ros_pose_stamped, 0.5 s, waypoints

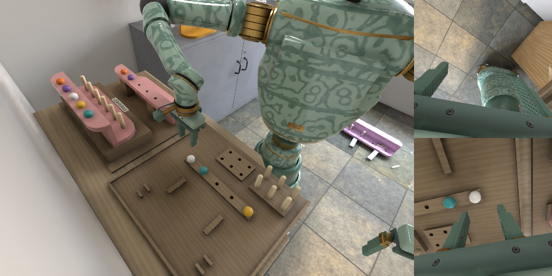R 383 -317 121, -1 -1 -100, -36 -93 1, 46. L 498 278 111, 0 0 -100, 0 -100 0, 110. Base. Camera 797 -83 638, -63 -25 -74, -42 91 5
right_pose: {position: {x: 0.3835, y: -0.3169, z: 0.1210}, orientation: {x: 0.983, y: -0.184, z: -0.003, w: 0.004}}
right_gripper: {position: 0.0464}
left_pose: {position: {x: 0.4979, y: 0.2783, z: 0.1107}, orientation: {x: -1.000, y: 0.000, z: 0.001, w: 0.000}}
left_gripper: {position: 0.1100}
base: {forward: 0.0000, left: 0.0000, turn_left: 0.000}

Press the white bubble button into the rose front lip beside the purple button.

right_pose: {position: {x: 0.3932, y: -0.3012, z: 0.0637}, orientation: {x: 0.983, y: -0.184, z: 0.002, w: 0.000}}
left_pose: {position: {x: 0.4978, y: 0.2779, z: 0.1112}, orientation: {x: -1.000, y: 0.000, z: 0.001, w: 0.000}}
